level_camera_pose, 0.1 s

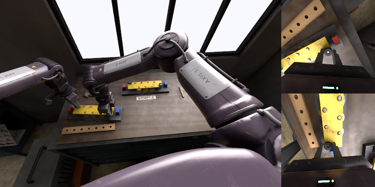R -176 578 316, 0 100 0, 3 0 100, 28. L -384 578 363, 0 100 0, -82 0 57, 28. Base. Camera 661, 0 79 61, 100 0 0
R456645329500600500503500600028 L404645341500600500418500557028 B500500500

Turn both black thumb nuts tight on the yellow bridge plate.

R456644329500600500497500600000 L404645341500600500414500551000
